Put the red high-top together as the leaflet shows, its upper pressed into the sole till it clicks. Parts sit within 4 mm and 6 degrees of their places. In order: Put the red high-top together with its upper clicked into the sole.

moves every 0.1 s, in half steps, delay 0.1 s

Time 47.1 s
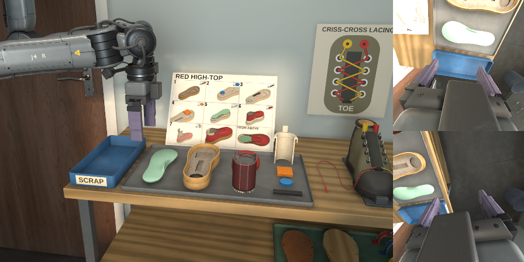C520 R470580454500600500484500401094e387531421 L460582537500600500483500401094e370537531

hold
R500504500 L500504500
R500516500e500516500 L500516500e500516500
R500524500e500526500 L500524500e500526500
R498518499e500522500 L498518499e500522500
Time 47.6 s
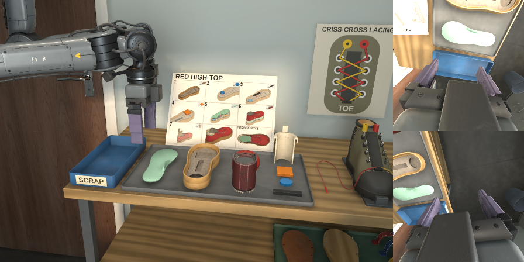C520 R470583454500600500484500401094e387534421 L460585537500600500483500401094e370540531

L500506500
R502502501
hold
hold
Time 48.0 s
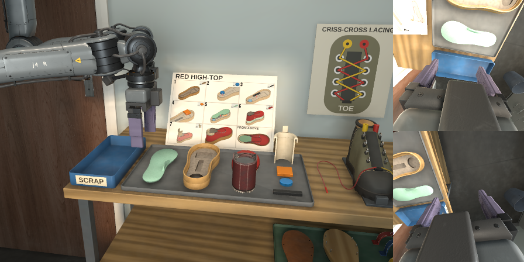C520 R471584454500600500484500401094e387535421 L460586537500600500483500401094e370541531

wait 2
B501498504
B503495511
B506492518
B508488525
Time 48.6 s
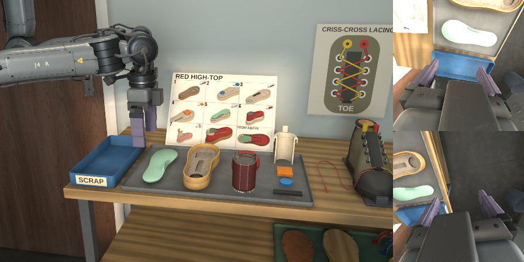C520 R472584455500600500487500401094e389535419 L459586539500600500487500401094e369541529

B510485531
R499500497 B512483537
B514481543
B516478548
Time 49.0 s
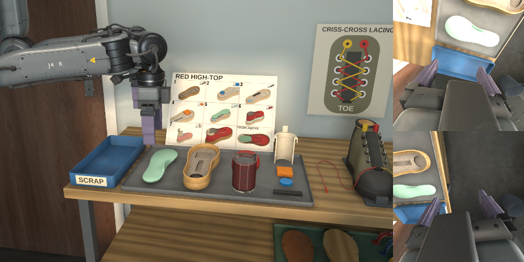C520 R477584460500600500498500400094e399535415 L455586542500600500498500400094e367541522

B518475554
B520473559
B521471563
L502500501 B522469567
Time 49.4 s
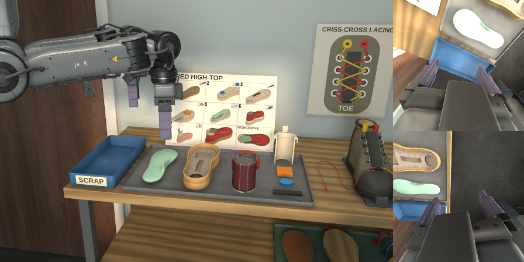C520 R484584469500600500516500401094e415535411 L448586545500600500516500401094e365541510

B524468571
B526467575
B526466577
B527465579
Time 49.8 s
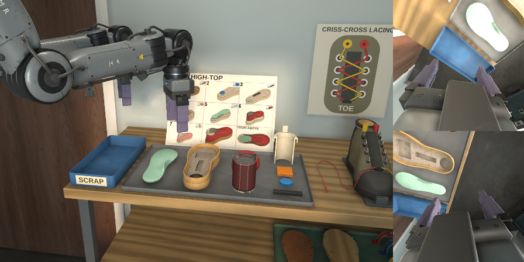C520 R491584482500600500538500407094e437535410 L438586548500600500538500407094e365541495

B528464581
B528463582
B528463582
B528463582
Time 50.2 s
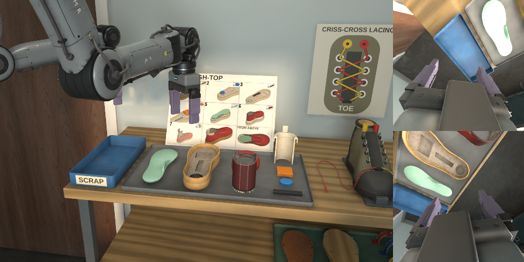C520 R494584498500600500560500420094e460535415 L426586548500600500560500420094e369541479

B528463582
B528464581
B527465580
B526466578
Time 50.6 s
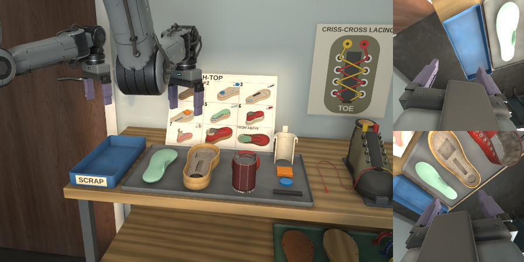C520 R494584514500600500578500438094e482535425 L415586546500600500578500437094e378541464

B525467574
B524468570
B522469567
B521471563
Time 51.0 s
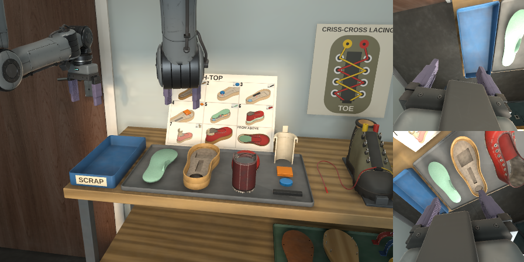C520 R490584528500600500590500456094e498535438 L407586542500600500590500456094e388541454

B520474559
B518476554
B516478548
B513480542
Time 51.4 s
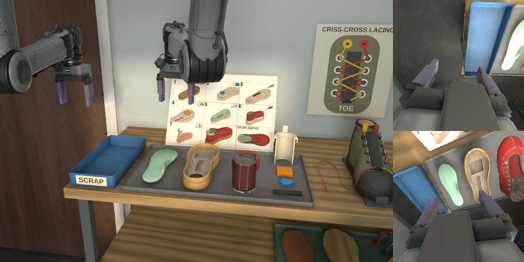C520 R485584538500600500596500472094e508535451 L400586537500600500596500472094e396541447

B511483536
B510486531
B508489524
B506492517
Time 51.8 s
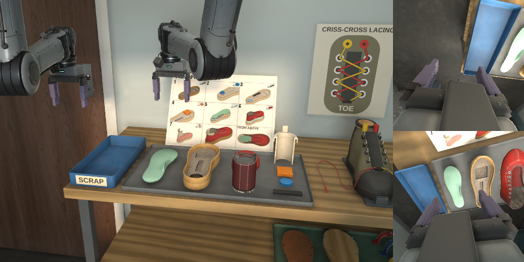C520 R481584543500600500598500482094e513535459 L397586534500600500598500481094e402541444

B503495511
hold
hold
hold
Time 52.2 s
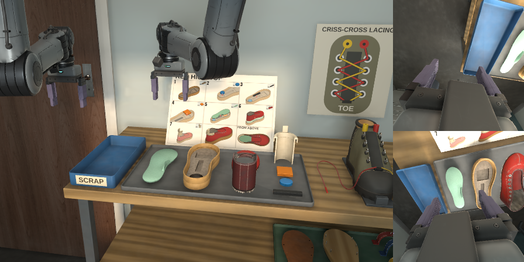C520 R480584544500600500599500484094e513535460 L396586534500600500599500483094e403541444

hold
R504500499
R511502499499498502500
R531504495499496504500
R553506492500494506500
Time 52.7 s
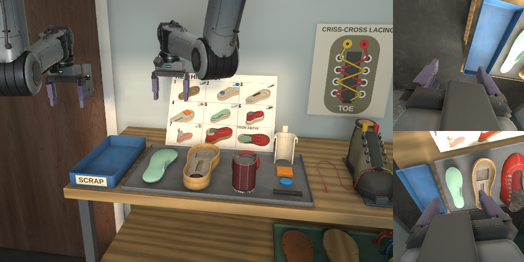C520 R482584544499600500599501485094e514536459 L396586534500600500599500483094e403541444

R583510484501492509500
R603512478501490509500
R614516471502490507500
R616520466503492505500
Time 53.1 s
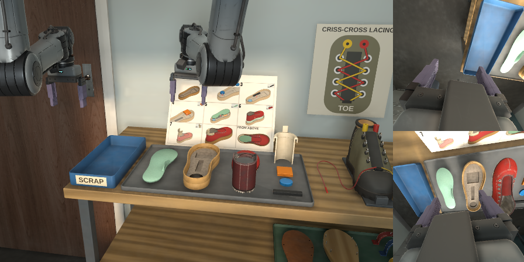C520 R502586540493600500599507491094e516539449 L397586534500600500599500483094e403541444

R616524459501492503500
R613524454502492501500
R611526449503492499500
R611528443501494496464
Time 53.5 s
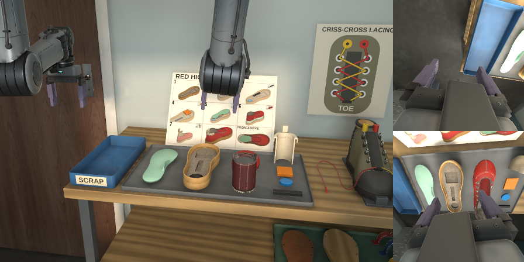C520 R527591530490599502599510498094e517541439 L397586534500600500599500483094e403541444

R607530440501494496500
R604532437501494496500
R599538433500494494500
R596542430499492491500
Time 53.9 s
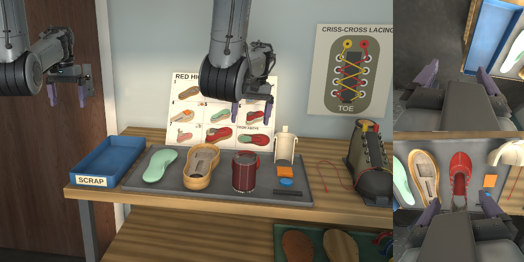C520 R551598517492600502600508503092e518541432 L397586534500600500599500483094e403541444

R591552426499492491500
R581562429498494493500
R565578441498496493500
R549588457499496496500
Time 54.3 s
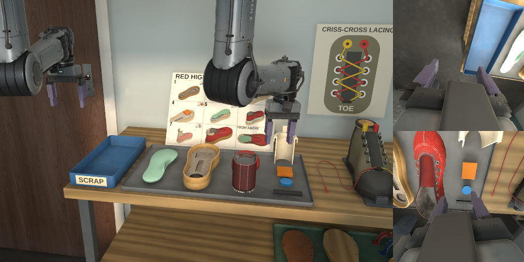C520 R570611501498600500600502508058e523541426 L397586534500600500599500483094e403541444

R527582473499498497500
R512564489
R503538497501500498500
R501516498
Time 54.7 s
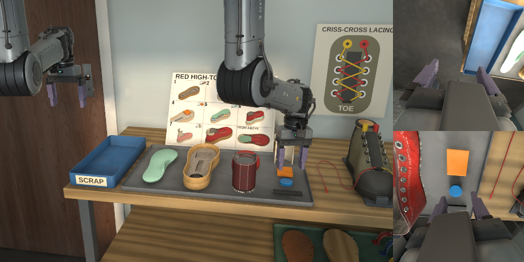C520 R576627496499600500600501509058e528541426 L397586534500600500599500483094e403541444

hold
hold
R499500502
hold
R498502499
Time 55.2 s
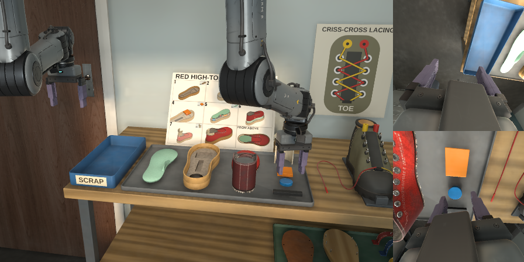C520 R576629496500600500600500510058e528541426 L397586534500600500599500483094e403541444

R492516499
R484530499
R487536500
R494534500
